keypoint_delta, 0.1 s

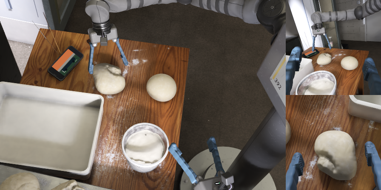R -69 1220 852, 13 91 -38, -95 0 -32, 124. L 203 1039 451, -34 7 94, 90 32 31, 124. Camera 1328, 5 86 51, 100 -5 0

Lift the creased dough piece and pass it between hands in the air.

R500540504499500499498500501 L500500500
